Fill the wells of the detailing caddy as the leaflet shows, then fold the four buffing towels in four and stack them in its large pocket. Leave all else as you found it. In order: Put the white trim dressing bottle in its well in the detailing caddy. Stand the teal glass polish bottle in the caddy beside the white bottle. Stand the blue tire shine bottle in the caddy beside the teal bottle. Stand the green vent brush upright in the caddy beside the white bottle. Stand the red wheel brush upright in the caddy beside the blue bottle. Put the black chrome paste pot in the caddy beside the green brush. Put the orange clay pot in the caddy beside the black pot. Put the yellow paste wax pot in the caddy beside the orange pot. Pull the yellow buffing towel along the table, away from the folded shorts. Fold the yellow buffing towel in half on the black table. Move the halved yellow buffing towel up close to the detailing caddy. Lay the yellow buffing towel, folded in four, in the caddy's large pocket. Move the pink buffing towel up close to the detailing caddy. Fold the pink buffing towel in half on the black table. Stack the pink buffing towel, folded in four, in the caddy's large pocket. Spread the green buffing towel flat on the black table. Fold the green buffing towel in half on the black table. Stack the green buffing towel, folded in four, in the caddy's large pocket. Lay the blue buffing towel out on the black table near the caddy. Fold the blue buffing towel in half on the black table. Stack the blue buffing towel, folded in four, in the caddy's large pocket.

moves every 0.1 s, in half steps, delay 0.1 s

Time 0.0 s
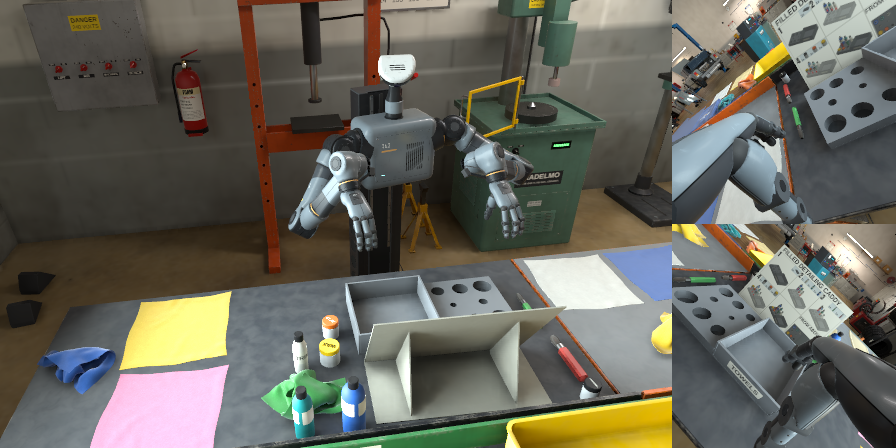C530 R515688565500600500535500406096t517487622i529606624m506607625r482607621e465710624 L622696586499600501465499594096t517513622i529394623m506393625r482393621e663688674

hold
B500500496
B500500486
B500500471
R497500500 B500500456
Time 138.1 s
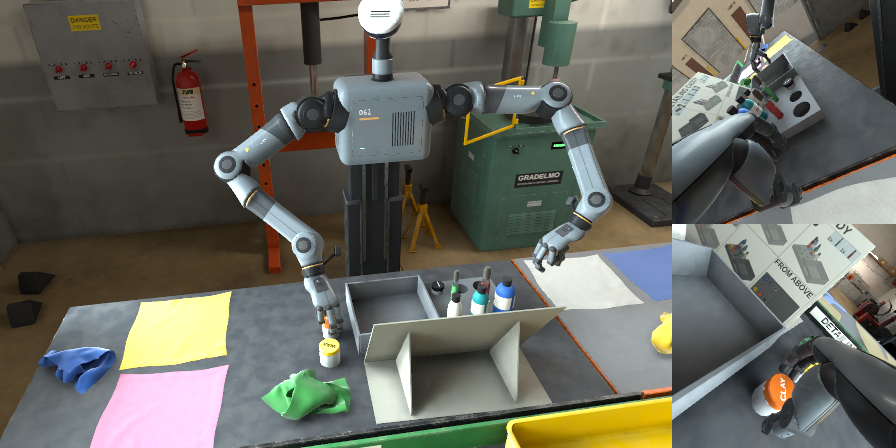C530 R489725513500600500539500408061t517507624i527585625m506584625r487540567e418642590 L651708550500600500595500531044t517484624i526423625m506423624r487459566e661607621

Rt500503500i500495500m500495500
Rt500503500i500495500m500495500
Rt500503500i500495500m500495500
Rt500503500i500495500m500495500
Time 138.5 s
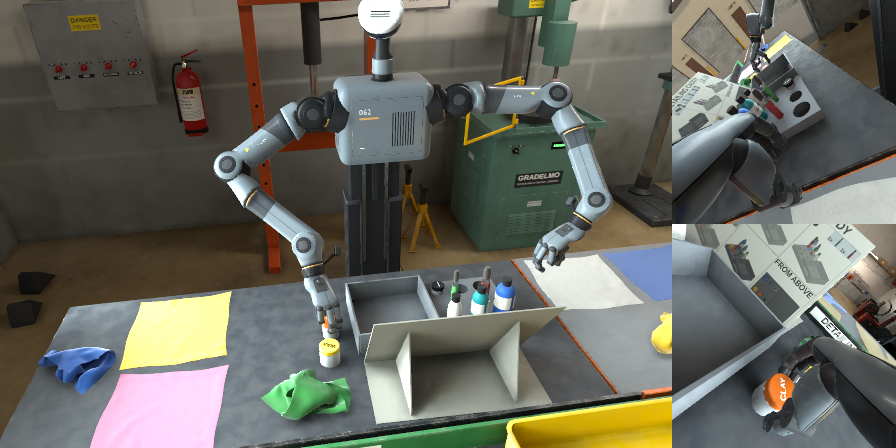C530 R489725513500600500539500408051t517510624i526579625m506578625r487540567e418642590 L650708550500600500595500531044t517484624i526423625m506423624r487459566e661607621

Rt500504500i500495500m500495500
Rt500504500i499495500m500495500
Rt500504500i499494500m500495500
Rt500505500i499494500m500495500
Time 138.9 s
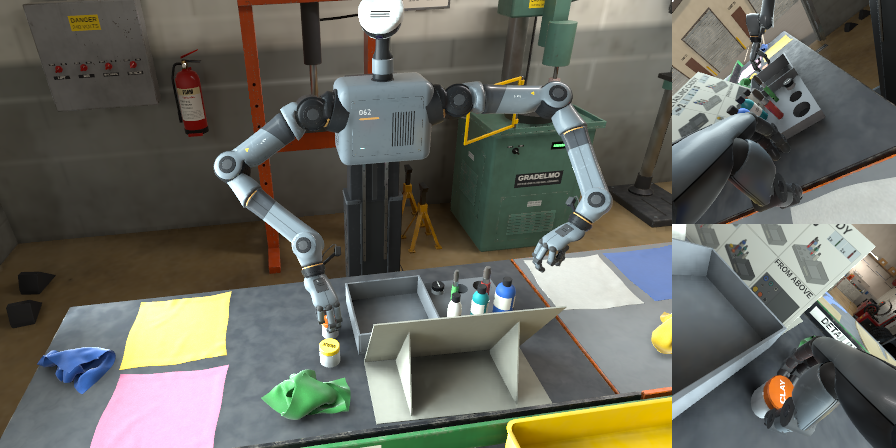C530 R489725513500600500539500408042t517514624i526574625m506572625r487540567e418642590 L650708550500600500595500531044t517484624i526423625m506423624r487459566e661607621

Rt500500499i500500499m500498500
Rt500511498i500495498m500496498r500500498
Rt501522496i499490498m500492497r500500497
Rt502529494i499486497m500488495
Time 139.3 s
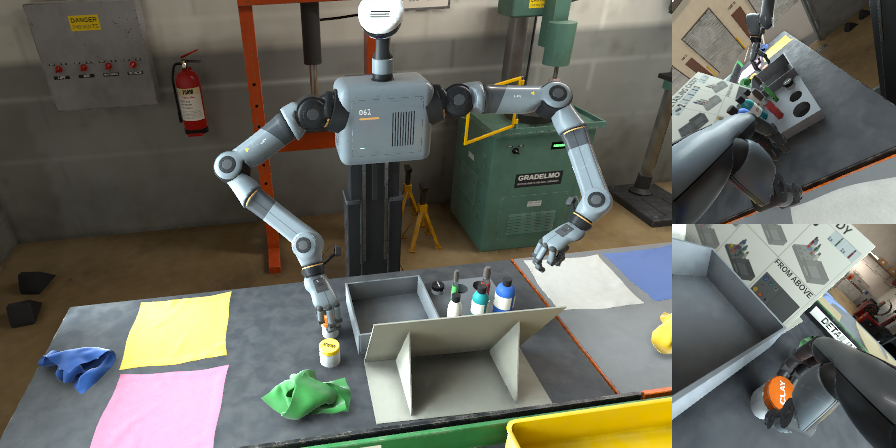C530 R489725513500600500539500408039t517515623i526572624m506570625r487540566e418642590 L650708550500600500595500531044t517484624i526423625m506423624r487459566e661607621

Rr500500497
Ri499485497m500487496r500500497
Rt503527494r500500497
Rr500500497
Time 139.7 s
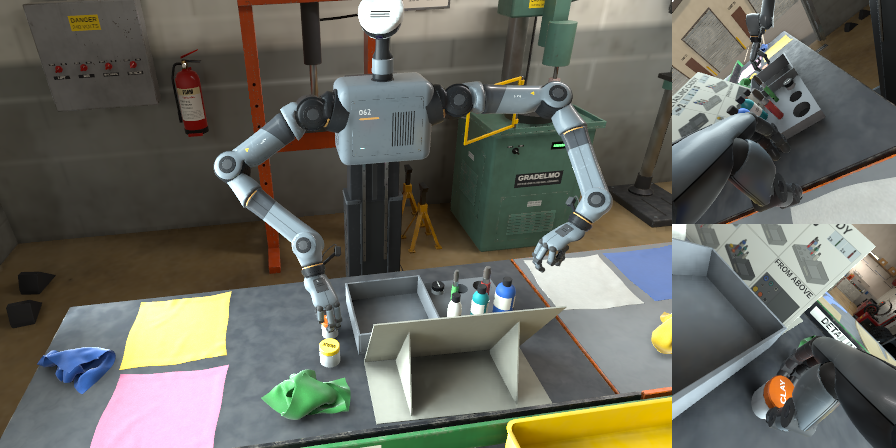C530 R489725513500600500539500408037t516516623i526571625m506569624r487540562e418642590 L650708550500600500595500531044t517484624i526423625m506423624r487459566e661607621

hold
Rm500487495r500500497
R500494500
R500482500
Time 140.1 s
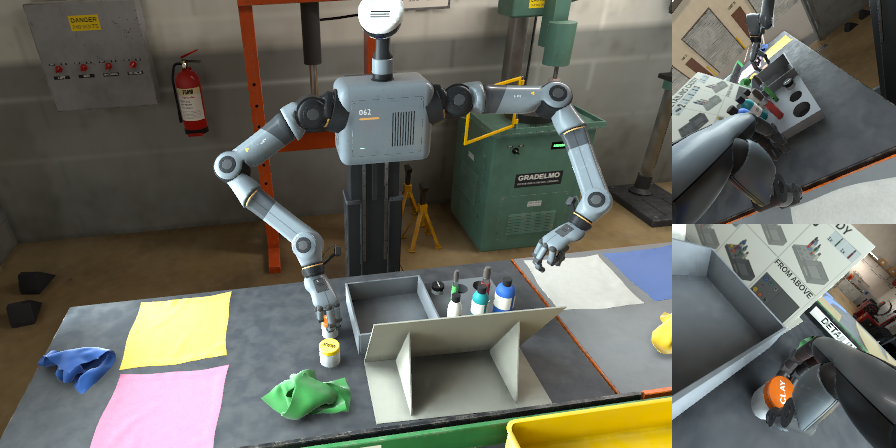C530 R489725513500600500539500408037t516516624i526571625m506569625r487540559e418642590 L650708550500600500595500531044t517484624i526423625m506423624r487459566e661607621

R499462502r500501498
R500442503
R502430504
R505424507i499486496r500502499
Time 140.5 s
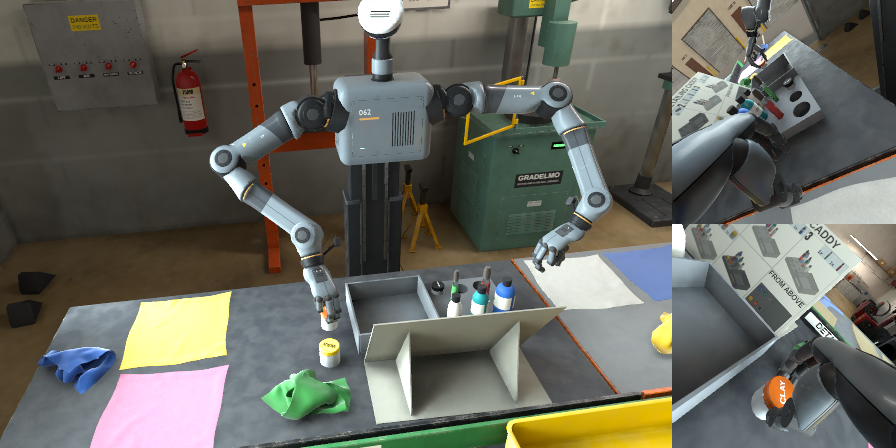C530 R489715513500600500539500408037t516516624i526571625m506569625r487541557e415638590 L650708550500600500595500531044t517484624i526423625m506423624r487459566e661607621

R520430513500496500500
R542442524502492501500
R565464534502490501500
R580486541500490500500
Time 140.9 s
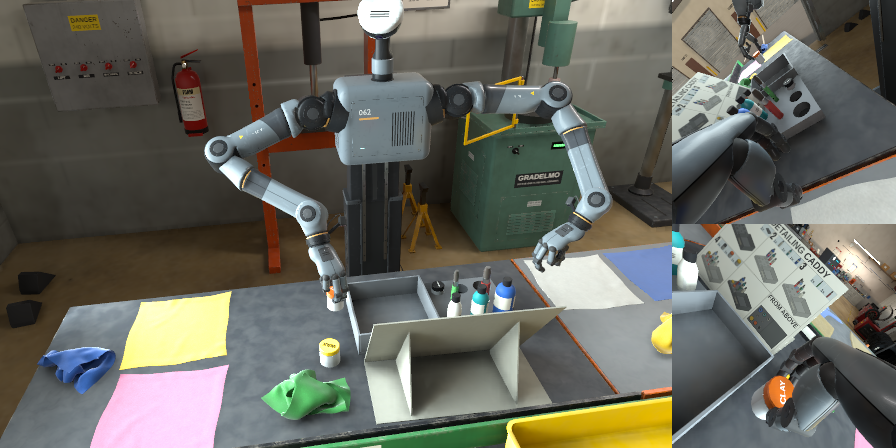C530 R496701517500600500542500409037t516516624i526571625m506569624r486543556e413630589 L650708550500600500595500531044t517484624i526423625m506423624r487459566e661607621

R587498544500488500500e530548478
R589500546500488500500t504528493e536550475
R587500544500488500500e540552476
R586500546500488500500e546552475
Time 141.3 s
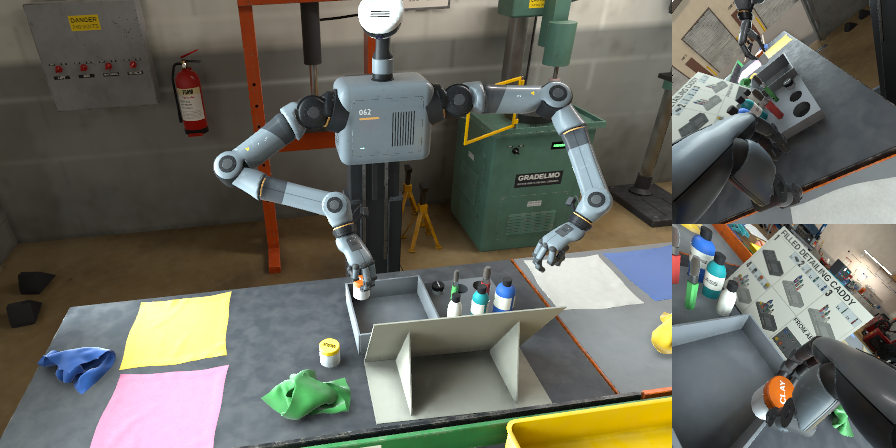C530 R515701527500600500550500413037t517516623i526571625m506569624r486543556e419640584 L650708550500600500595500531044t517484624i526423625m506423624r487459566e661607621

R587500544500488500500
R587502544501486498500
R587502544501486498500
R586500546500488500500
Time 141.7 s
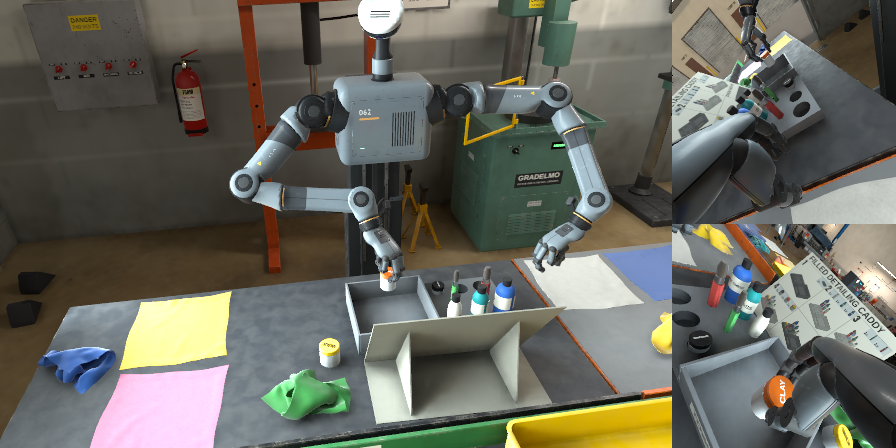C530 R534701536500600500558500419037t517516623i526571625m506569625r486543556e430651579 L650708550500600500595500531044t517484624i526423625m506423624r487459566e661607621

R586500546500488500500
R587500544500488500500e571532475
R587500539501488498500e574526475
R585502532501490498500e576524479
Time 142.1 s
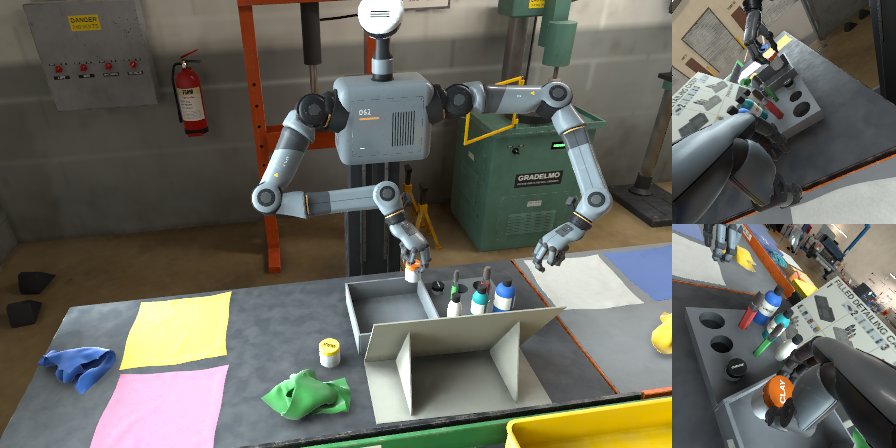C530 R553701546499600500565500424037t517516623i526571625m506569625r486543556e445660574 L651708550500600500595500531044t517484624i526423625m506423624r487459566e661607621

R582502525500490500500e576520482
R579502520500490500500e575514483
R577504513501492498500e571508485
R577504510500492497500e570504487
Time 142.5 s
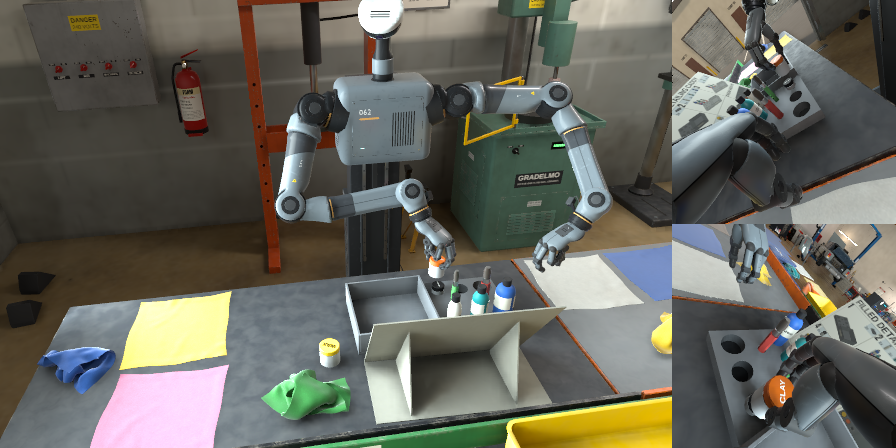C530 R571702551499600500571501429037t517516623i526571625m506569625r486543556e462665569 L651708550500600500595500531044t517484624i526423625m506423624r487459566e661607621

R570508505500492497500
R558520498500494500500
R540530491
R520536491
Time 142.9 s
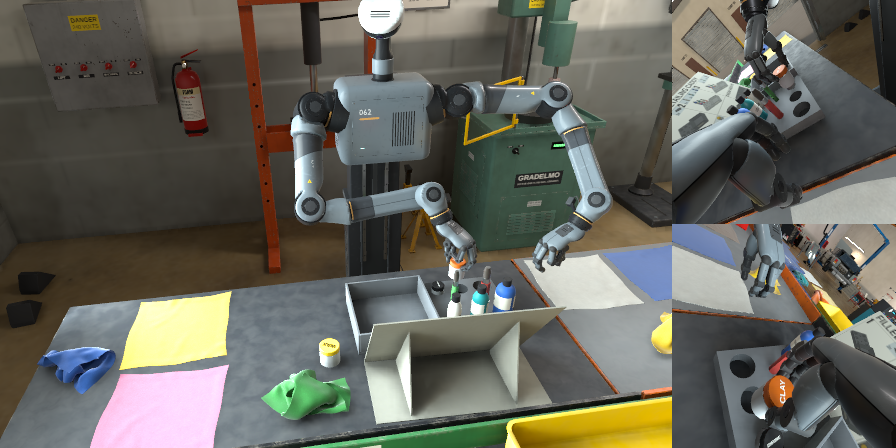C530 R585706551499600500574501433037t517516623i526571625m506569625r486543556e476665567 L651708550500600500595500531044t517484624i526423625m506423624r487459566e661607621

R506536492500500497500
R500532497
R497524500
R499516502
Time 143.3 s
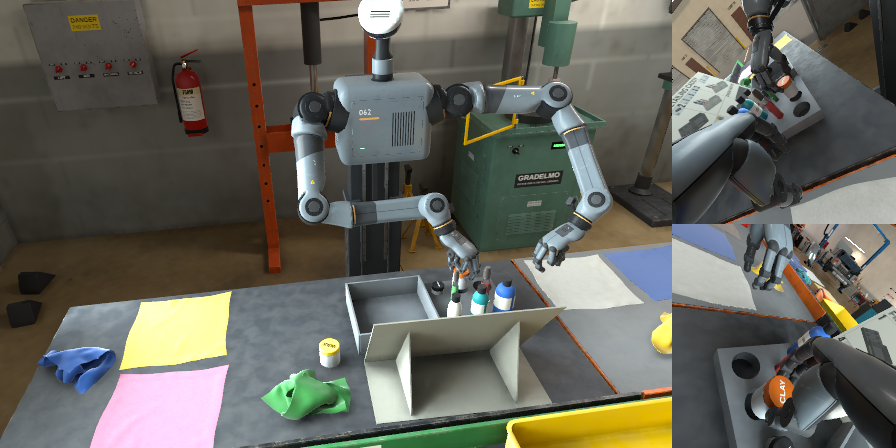C530 R587713550500600500574500433037t517516623i526571625m506569625r486543556e478666568 L650708550500600500595500531044t517484624i526423625m506423624r487459566e661607621

R500508500
R500502500
hold
hold
R502504501
